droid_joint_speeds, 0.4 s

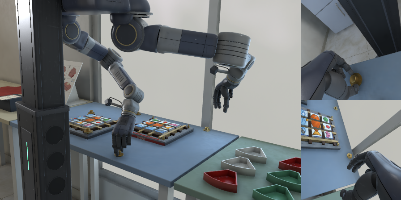R joints 57 83 -99 75 114 -54 -53, 545 -249 174, 0 -1 -100, 50 87 -1, 50, tips 15 14 125, 24 78 125, 7 79 126, -10 40 66, -21 39 60. L joints 7 61 -120 95 94 -46 -69, 160 -53 18, -1 0 -100, 87 50 0, 13, tips 15 -27 124, 15 -67 125, 6 -44 74, -10 -40 66, -22 -39 60. Torso joints 650. Base. Camera -534 -953 491, 67 71 -23, 73 -68 2

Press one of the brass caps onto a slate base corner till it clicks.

[0.00, 0.00, 0.00, 0.00, 0.00, 0.00, 0.00, 0.48, 0.000, 0.000, 0.000, 0.000, 0.000, 0.000, 0.000, 0.000, 0.000, 0.000, 0.000, 0.000, 0.000, 0.000, 0.000, 0.00, 0.00, 0.00, 0.00, 0.00, 0.00, 0.00, 0.94, 0.000, -0.011, 0.000, 0.001, 0.016, 0.000, 0.000, 0.000, 0.000, 0.000, 0.000, 0.000, 0.000, 0.000, 0.000, 0.000, 0.000, 0.000, 0.000]
